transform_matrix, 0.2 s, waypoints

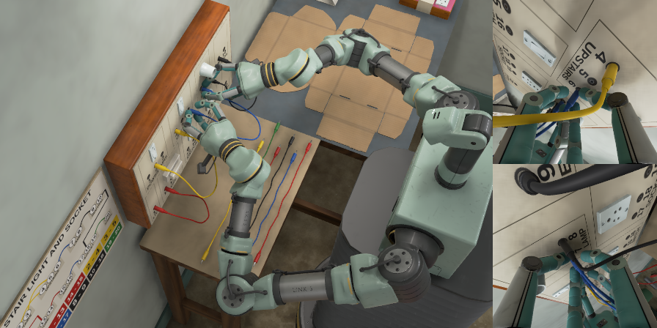R 639 -65 349, 84 42 -33, -54 66 -52, 19, tips 0 -16 145, 16 10 147, -16 9 146. L 638 11 350, 85 -49 -19, 53 79 32, 20, tips 0 16 146, 17 -10 147, -16 -10 147. Base. Camera 155 766 1660, 20 -45 -87, -91 -41 0
right matrix: 0.000 -0.540 0.842 0.639 -0.618 0.662 0.424 -0.065 -0.786 -0.520 -0.334 0.349; gripper: 0.019; thumb: 0.000 -0.016 0.145; index: 0.016 0.010 0.147; middle: -0.016 0.009 0.146
left matrix: 0.002 0.530 0.848 0.638 0.370 0.787 -0.493 0.011 -0.929 0.315 -0.195 0.350; gripper: 0.020; thumb: 0.000 0.016 0.146; index: 0.017 -0.010 0.147; middle: -0.016 -0.010 0.147
base: 0.000 0.000 0.000

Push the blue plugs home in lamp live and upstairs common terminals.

right matrix: -0.001 -0.537 0.843 0.629 -0.619 0.662 0.422 -0.065 -0.785 -0.522 -0.333 0.350; gripper: 0.023; thumb: 0.000 -0.021 0.147; index: 0.016 0.009 0.146; middle: -0.016 0.010 0.147
left matrix: 0.002 0.529 0.849 0.627 0.371 0.788 -0.492 0.011 -0.929 0.316 -0.195 0.349; gripper: 0.021; thumb: 0.000 0.020 0.148; index: 0.016 -0.009 0.147; middle: -0.016 -0.009 0.147
